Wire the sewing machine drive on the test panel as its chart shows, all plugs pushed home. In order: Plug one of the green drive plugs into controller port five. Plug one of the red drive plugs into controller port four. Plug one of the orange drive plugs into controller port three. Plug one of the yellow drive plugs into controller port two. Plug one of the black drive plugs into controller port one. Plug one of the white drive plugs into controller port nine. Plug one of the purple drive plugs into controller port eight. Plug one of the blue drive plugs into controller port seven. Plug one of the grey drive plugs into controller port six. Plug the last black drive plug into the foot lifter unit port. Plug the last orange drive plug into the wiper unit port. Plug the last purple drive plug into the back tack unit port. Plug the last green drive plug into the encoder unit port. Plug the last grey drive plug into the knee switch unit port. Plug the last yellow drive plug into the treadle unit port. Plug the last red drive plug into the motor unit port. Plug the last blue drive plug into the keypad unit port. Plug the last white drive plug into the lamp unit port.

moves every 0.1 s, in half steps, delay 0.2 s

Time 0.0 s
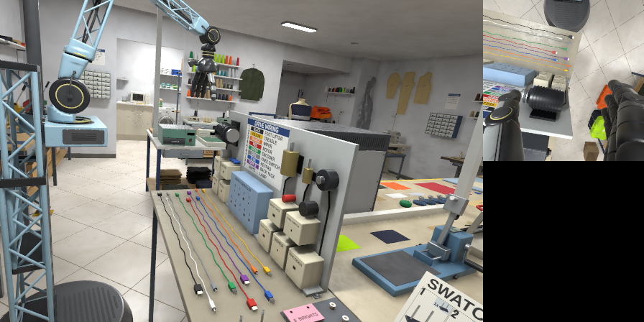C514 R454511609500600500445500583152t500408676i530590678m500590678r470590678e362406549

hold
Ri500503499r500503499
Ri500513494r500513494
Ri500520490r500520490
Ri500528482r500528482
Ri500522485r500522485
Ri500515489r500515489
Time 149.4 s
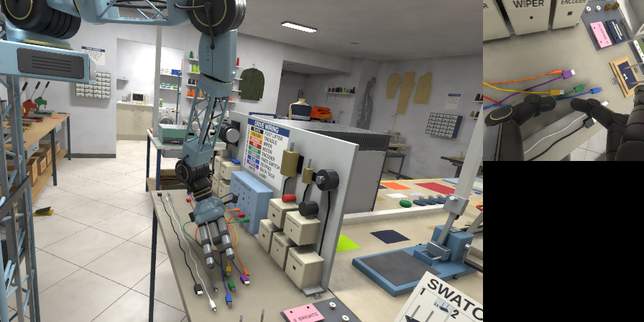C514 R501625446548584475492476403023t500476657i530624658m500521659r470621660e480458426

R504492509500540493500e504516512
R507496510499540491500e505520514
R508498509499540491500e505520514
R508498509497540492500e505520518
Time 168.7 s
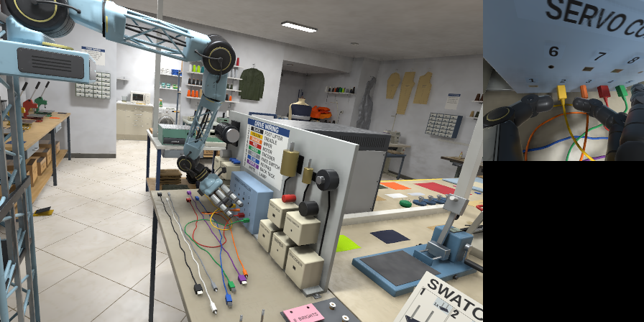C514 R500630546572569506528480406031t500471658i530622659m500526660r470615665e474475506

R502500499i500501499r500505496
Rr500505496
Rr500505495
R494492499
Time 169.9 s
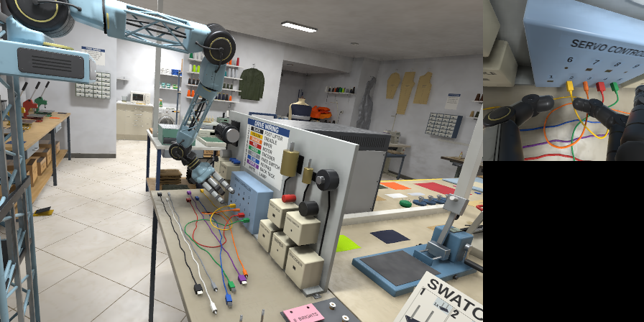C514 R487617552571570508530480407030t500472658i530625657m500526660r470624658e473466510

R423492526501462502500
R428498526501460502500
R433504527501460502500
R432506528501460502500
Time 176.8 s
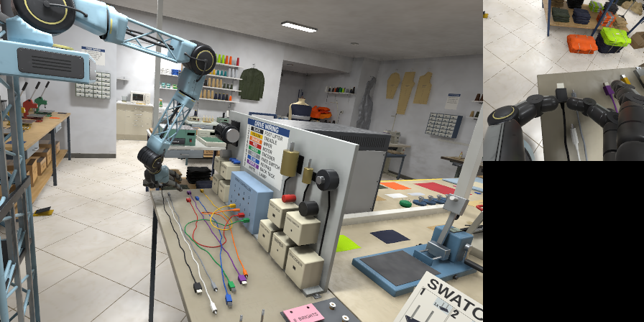C514 R410631589501571571597483515013t500479658i530594677m500515660r470594676e453475540

R525474495500540500500t500513492m500480488e495492506
R527472496499540498500t500515491m500478486e498488504
R525472495499540498500t500517490m500475484e498494501
R528472495499542498500t500518488m500473481e502492499
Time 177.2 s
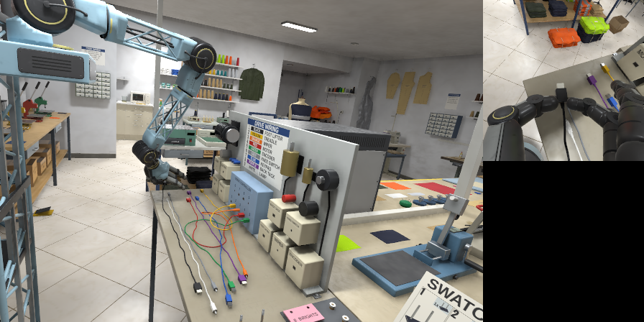C514 R415626588519571567598483491013t500479658i530594677m500515660r470594676e453473540

R531474493500542497500e502496499
R535478490499540498500e502498496
R540484484499540498500m500473482e509496492
R550486480499540498500e511498488
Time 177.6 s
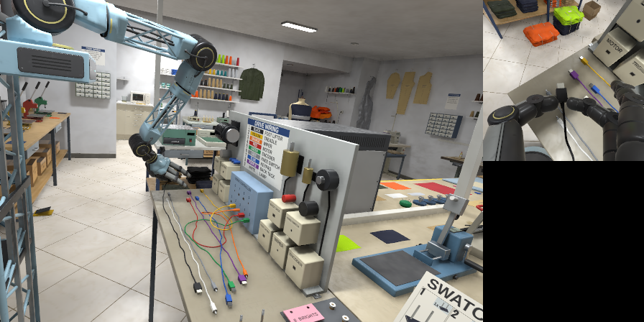C514 R421621586537572559591482464013t500479658i530594677m500515660r470594676e453471540

R557496473499540498500
R563498468499540498500
R567504463499540498500
R570506461499540498500
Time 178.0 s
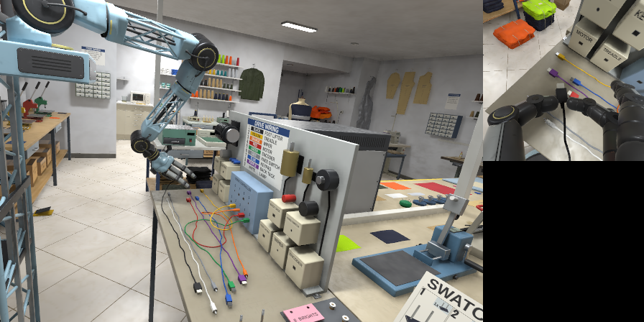C514 R431618582552572546578482440013t500479658i530594677m500515660r470594676e456471537

R572508460500540500500
R572508460500540500500
R575506460499542498500
R575506460497540500500
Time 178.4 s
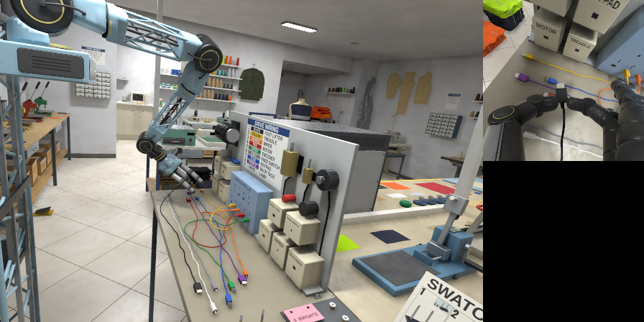C514 R446619574563572529558481421013t500479658i530594677m500515660r470594676e461472530

R573506461497540500500
R575508460500540500500
R577512461500536500500
R582516460500528500500
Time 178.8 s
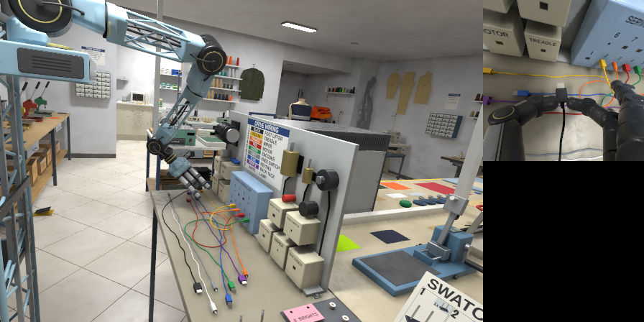C514 R461621566569572510534480408013t500479658i530594677m500515660r470594676e465474523

R579522467
R572528474498500501500t500517489m500475484
R564530480500490500500t500518488m500474483
R557530487500486500500m500473482
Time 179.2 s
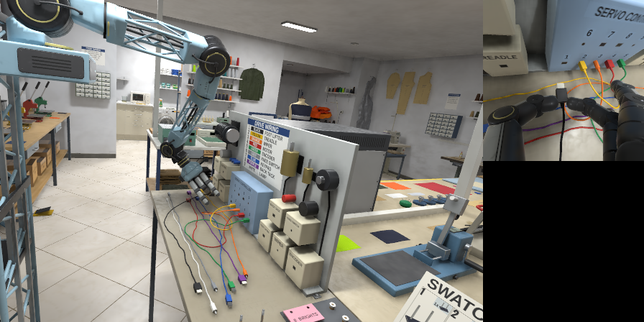C514 R477624558569572497515481403013t500479658i530594677m500515660r470594676e469476515

R545520495500488500500
R532508504500492500500
R516500506t500520488m500470480
Rt500517490i500498500m500474484r500499501
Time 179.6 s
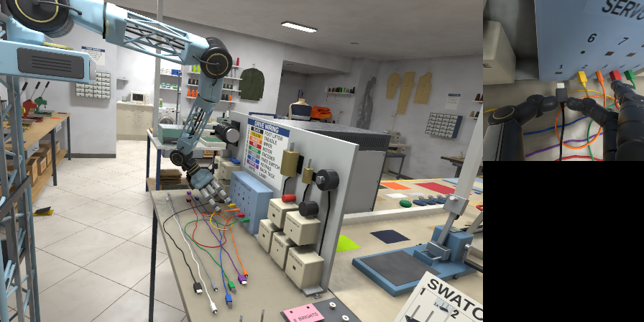C514 R489630555569572501522480405013t500479658i530594677m500515660r470594676e471477511

R500500500t500514492i500495502m500479488r500495503
Rt500511494m500484491
Ri500499501r500498501
Ri500502499r500501499
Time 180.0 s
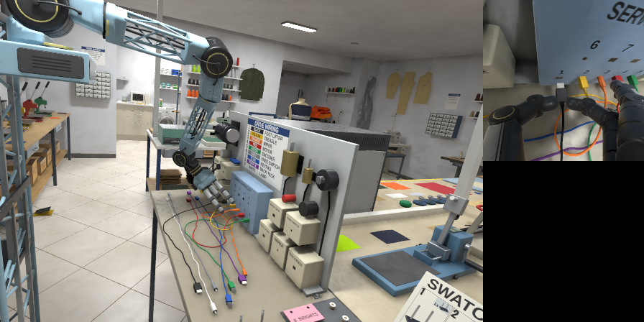C514 R491630556569572502523480405013t500479659i530592677m500515661r470594677e472477511

hold
R503500500502500499500i500503499r500503499
R505500504504498499500
R509498503507496500500
R512498504507494500500
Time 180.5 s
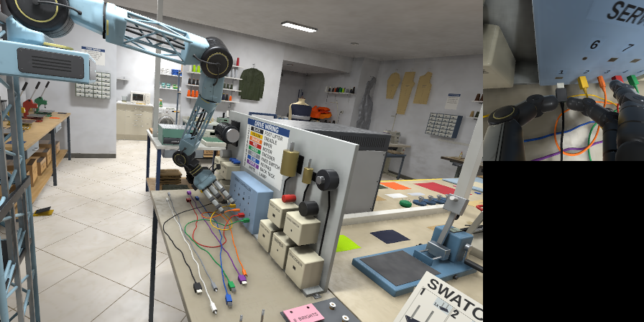C514 R491630556569572502523480405013t500479659i530593677m500515661r470593677e472477511

R512498504506496501500t500512494m500483491
R509500506t500514492i500500499m500480488
R508500504502498499500t500516491m500477486
R508500501t500517490m500475484
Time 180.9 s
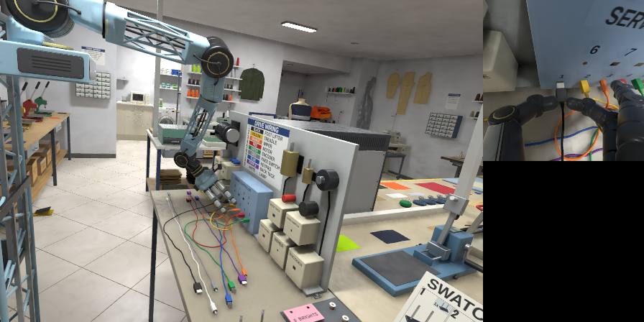C514 R493630557569572507526484405013t500479659i530594677m500515661r470595676e473477508

R507500500t500519488m500472481
R507498500500500500500t500521487i500501500m500470479
R506498501
hold
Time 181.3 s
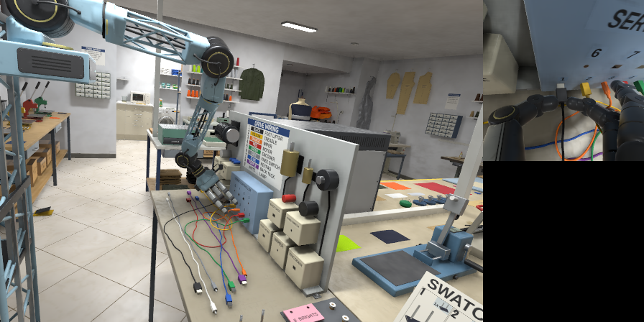C514 R494630558569572508526485405013t500479659i530594676m500515661r470595676e473477508

hold
R506498501499500498500
R506498501497500500500
R504498502497502500500
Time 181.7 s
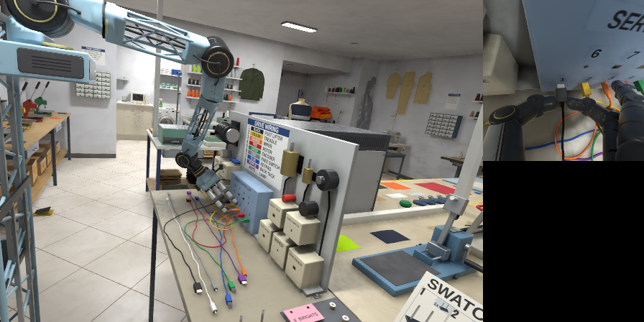C514 R494630558569572508526485404012t500479659i530595676m500515661r470595676e473477508

R504498502496502498500
hold
R507498503496500498500
R507498503497502500500
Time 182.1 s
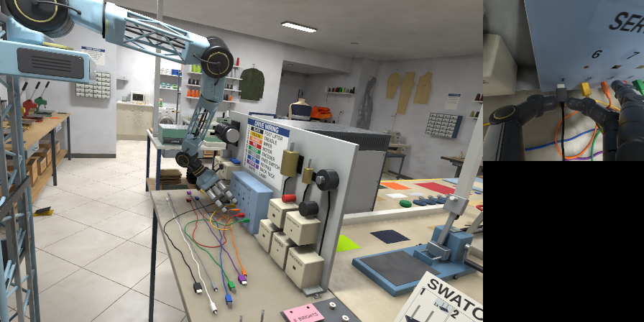C514 R494630558569572505524484404012t500479659i530595676m500515661r470595676e472477509

R507498503496502498500
R507500503496502498500
R508500501496502498500
R508498501497502500500
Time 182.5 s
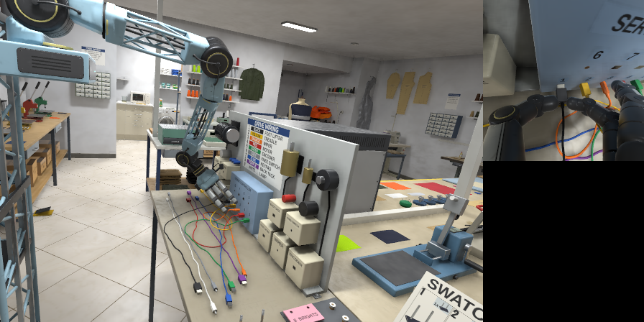C514 R494630558570572503523482404013t500479659i530595676m500515661r470595676e472477510

R508498501497502500500
R508498501496502498500
R508500501496502498500
R511500502496502498500
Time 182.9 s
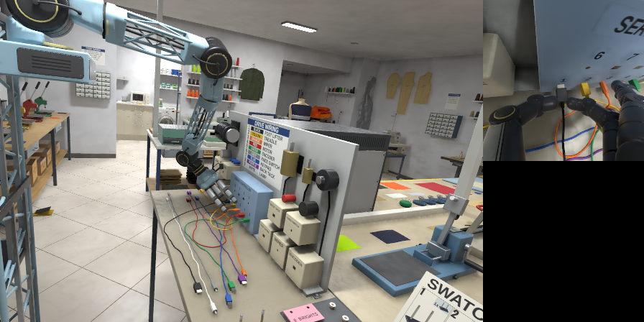C514 R494630558570572500521480404013t500480659i530595676m500515661r470595676e471477511

R511500502497502500500
R511498502494502499500
hold
R515498504497502500500
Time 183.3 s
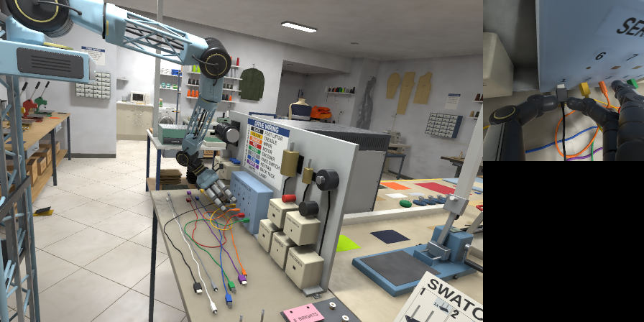C514 R494630558570571498520478405013t500480659i530595676m500516661r470595677e470478513

R521498505499502498500
R525496507
R527498508
R526498506
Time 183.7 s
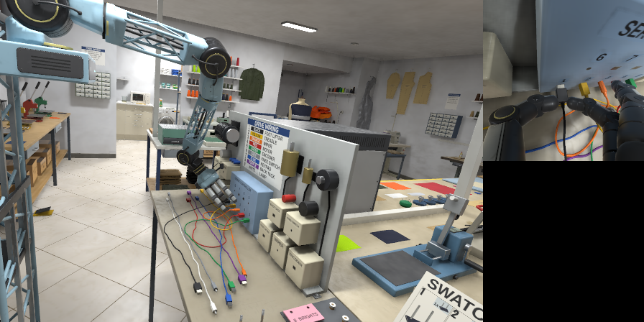C514 R494630558570572496519476405013t500480659i530595676m500516661r470595677e470477514

R526500506
R526502506
R523504506
R517504503
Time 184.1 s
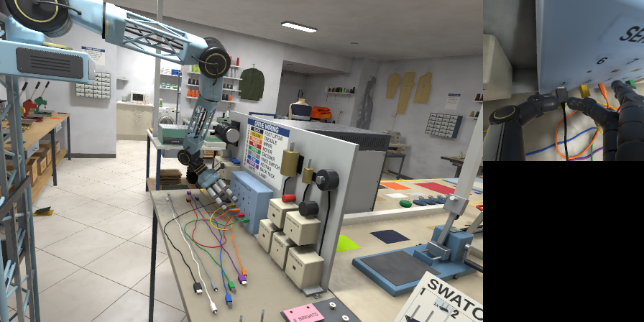C514 R495629559570572496519476405013t500480658i530595676m500516661r470595677e470477514

hold
R513502501
R507500500
R502500499
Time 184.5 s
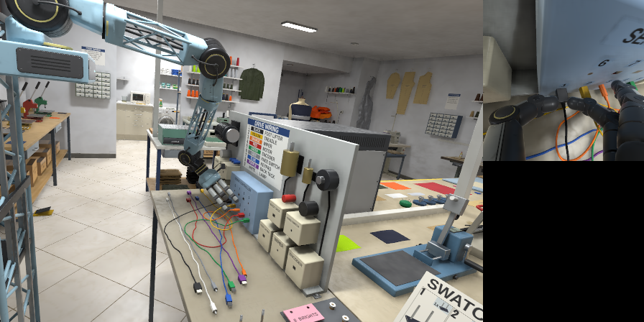C514 R496630559570571496519476405013t500481658i530595676m500517662r470595677e470478514

R498500497
R496500498
hold
Rm500468477
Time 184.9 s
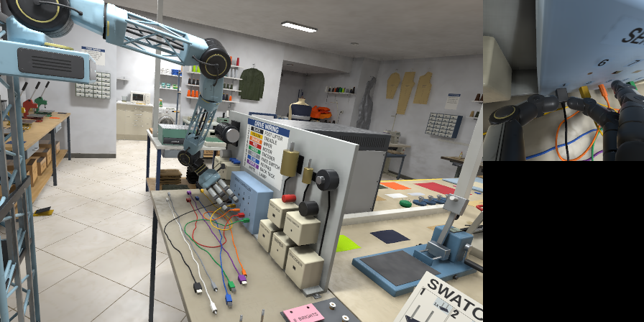C514 R496630559570571496518476405013t500480658i530595676m500516662r470595677e470478514

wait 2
Rt500518489i500503499m500471479r500503498
Rt500507495i500514493m500485489r500514492
Rt500495500i500517491m500503496r500517491
Rt500491500i500521487m500510498r500522486
Rt500490500i500516489m500512498r500518487
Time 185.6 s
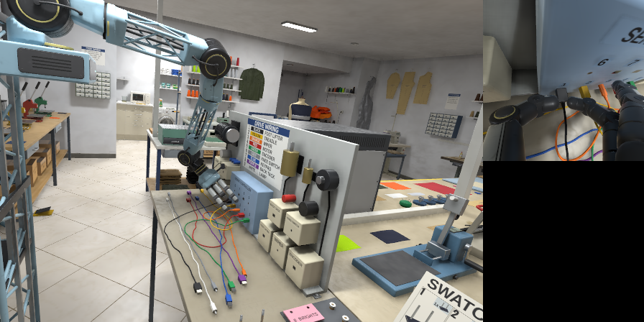C514 R496630559571571496518476405012t500480658i530599675m500516662r470598675e470478514

Rt500493500i500512491r500513489
Rt500497499i500507494m500504500
Rr500504497
R502500499
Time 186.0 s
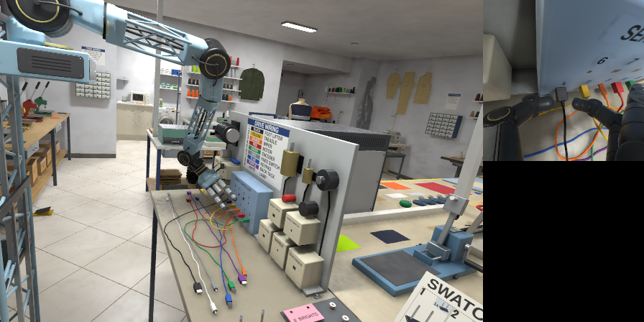C514 R496630559570571496519476405031t500472658i530620661m500526660r470621660e470478514

Rt500500501i500501499
Ri500501499
hold
R497492500
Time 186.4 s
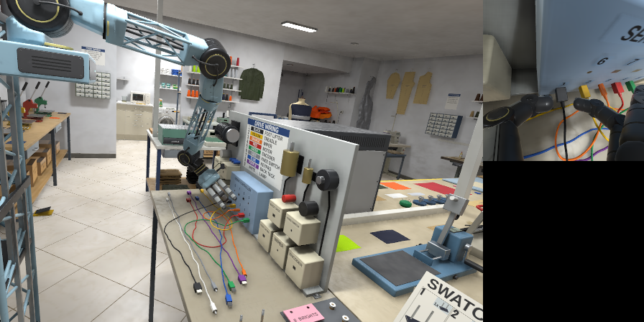C514 R496630559570571496519476405033t500471657i530624658m500527660r470625656e470478514

R490478500
R479464508
R463456521
R451450527
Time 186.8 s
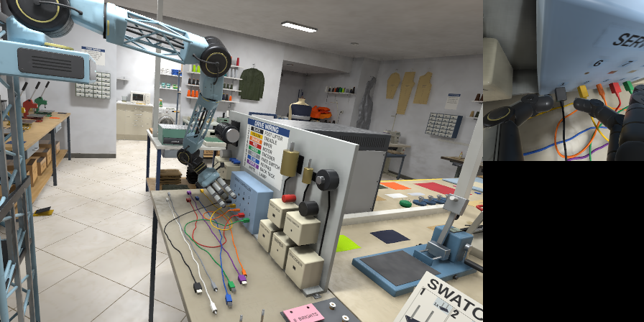C514 R495627559570571496519476405032t500471658i530623658m500527660r470625657e470476514

R440444522500502503500
R445450487501504504500
R464466437502504506500e521468461
R484486397500504507500
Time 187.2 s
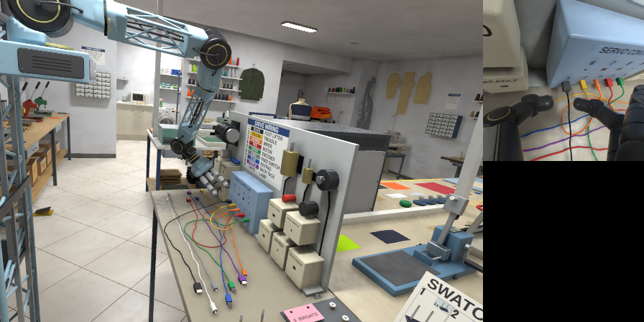C514 R484617563570572496518476405032t500471658i530623658m500527660r470625657e469468517

R495496384501506509500
R499498386501506509500
R502498387501506509500
R509500384501506509500
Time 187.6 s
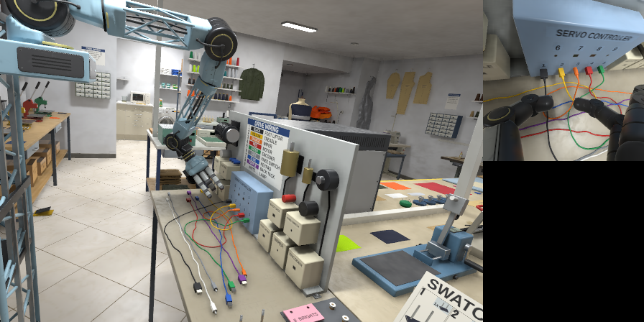C514 R481614544566575494516478404032t500471658i530623658m500527660r470625657e474462507

R514504383501506509500
R517506384501506509500
R518504385501504509500
R519504387503506508500e516482401
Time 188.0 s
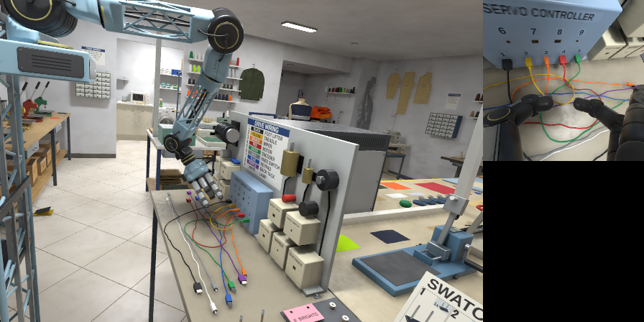C514 R482614521561579493514480403032t500471658i530623658m500527660r470625657e479458490

R516506386501506509500e512486399
R516506386501506509500e508484399
R516504386501504509500e503480403
R517504388503506508500e500478405
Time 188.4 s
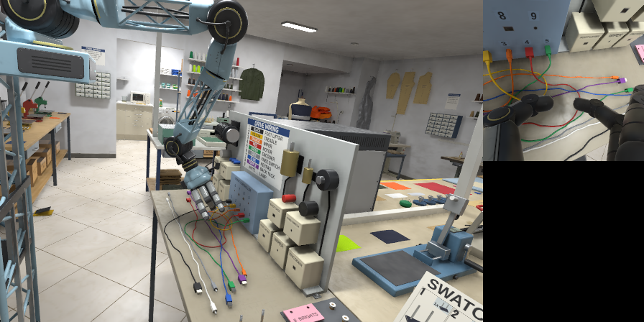C514 R486615498556582492512482402032t500471658i530623658m500527660r470625657e483455471

R518504385503506508500
R518506385503506508500
R516506386501504509500
R516504386502504510500
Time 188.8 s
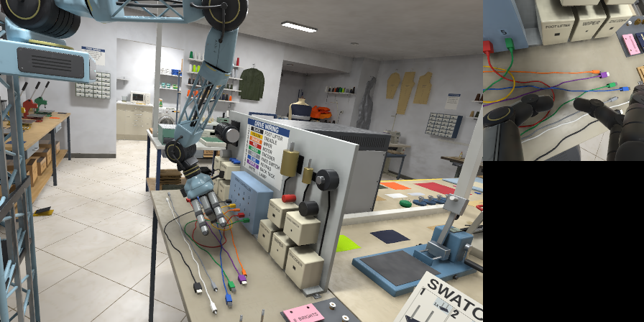C514 R489616475551585491509484402032t500471658i530623658m500527660r470625657e483450451

R517504388504506509500
R519506387503506508500
R516508386503506508500
R514512388501504509500
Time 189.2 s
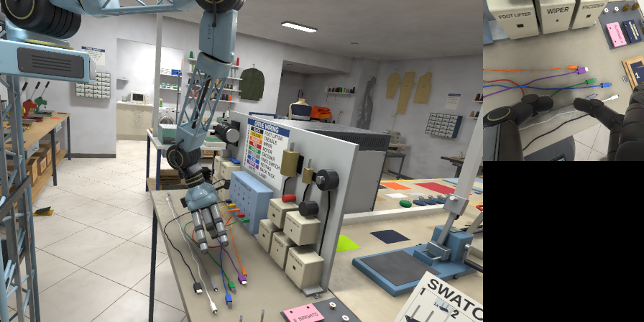C514 R493618452546589491506487401032t500471658i530623658m500527660r470625657e480446432

R513520389503506508500
R509530391503506508500
R506540393504506509500
R503544406503504508500
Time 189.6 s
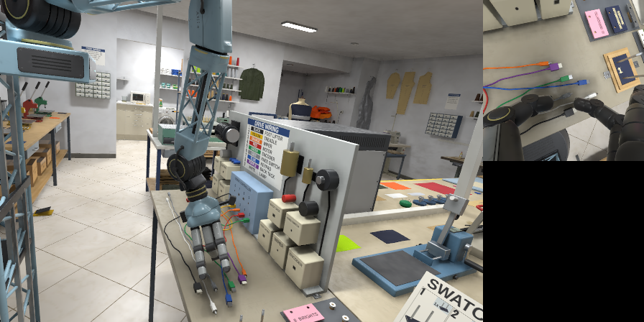C514 R496621429540591491503489401032t500471658i530623658m500527660r470625657e475444416

R499544418502504506500
R500534437501502504500
R501524456501502504500
R501514477
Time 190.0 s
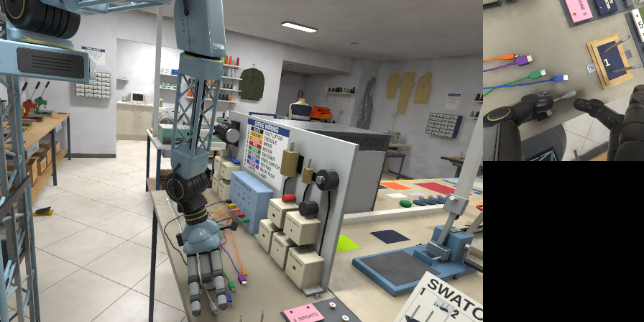C514 R496630411535593492501491400032t500471658i530623658m500527660r470625657e470450402

R499506491
hold
hold
R500500500
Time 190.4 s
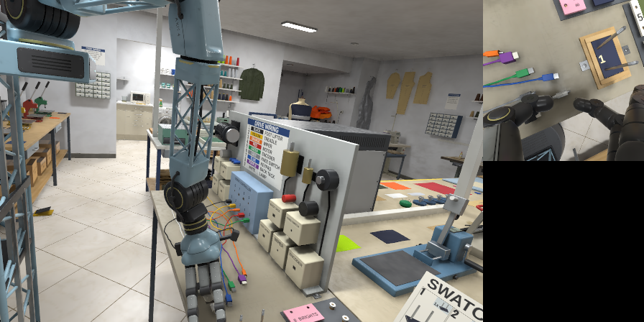C514 R496632406534594492500491400032t500471658i530623658m500527660r470625657e468453398

hold
hold
R501500502
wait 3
R503514500
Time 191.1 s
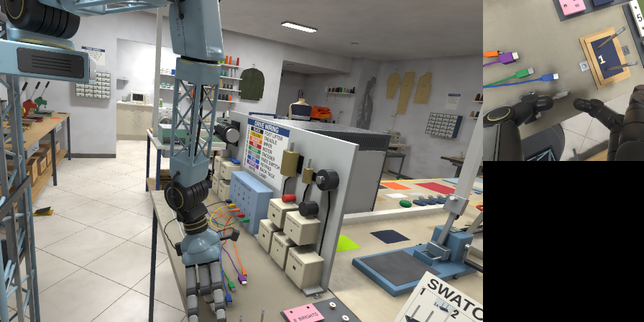C514 R496632406534594492500491400032t500471658i530623658m500527660r470625657e468453398

R506530498500502500500
R508542497
R508542497500504500500
R502538499
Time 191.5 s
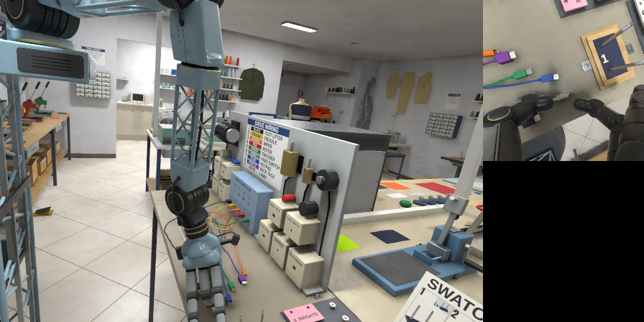C514 R497636406534594491500491400032t500471658i530623658m500527660r470625657e469456398

R502528499
R499514498
R500504500
hold
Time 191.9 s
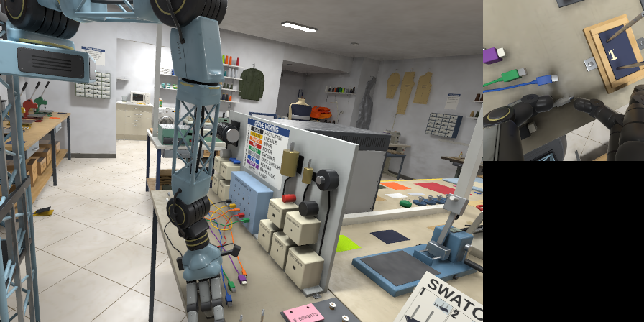C514 R498643406533594491498491400032t500471658i530623658m500527660r470625657e469463399

hold
hold
Rt500502500m500499501
Rt500505500m500496501
Rm500495500
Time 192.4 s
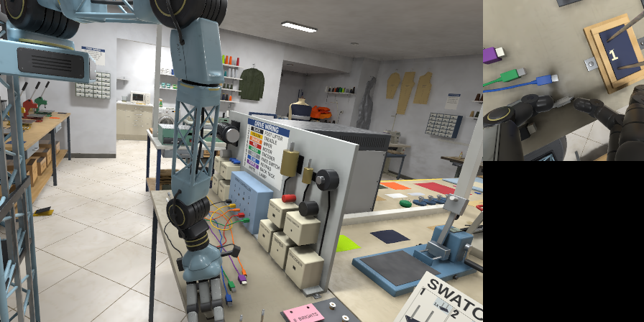C514 R498644406534594491498491400032t500471658i530623658m500527660r470625657e469464399

Rt500504500m500495500
Rt500503500m500495500
Rt500503500m500495500
Rm500495500
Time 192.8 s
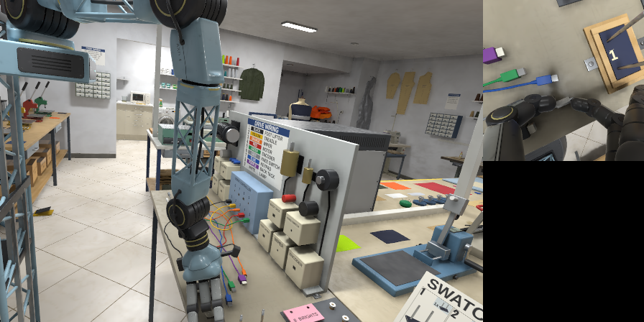C514 R498643406534594491498491400023t500476658i530623658m500522660r470625657e469464399

Rt500499499m500498499
Rt500501498i500499500m500495497r500498502
Rt500503497i500495504m500493496r500494505
Rt500504497i500492507m500493496r500491508
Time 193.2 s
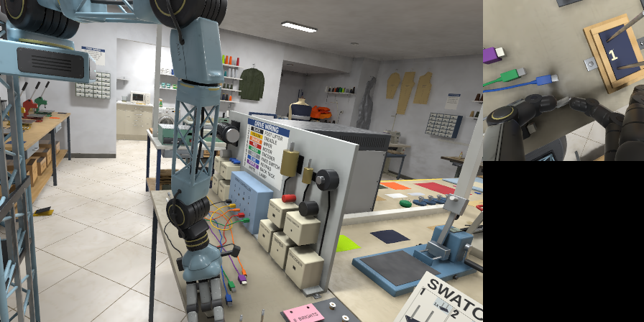C514 R498643406534594491498491400021t500476659i530623658m500520661r470625657e469464399

Rt500506497i500493506m500492496r500491507
Ri500494504r500492506
Ri500495504r500492506
Ri500497502r500492505
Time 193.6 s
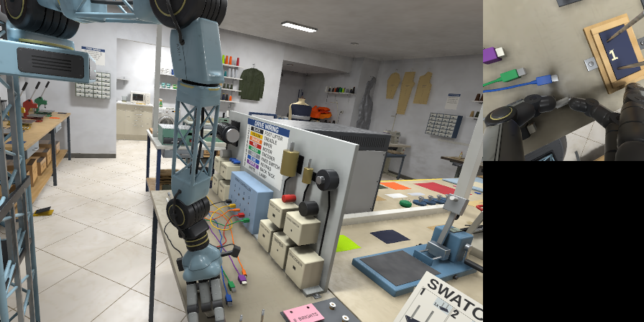C514 R498643406534594491498491400021t500476658i530614666m500519660r470616664e469464399

Rr500492505
R500498500
R500492500498500497500i500498501r500493504
R500486500495500496500
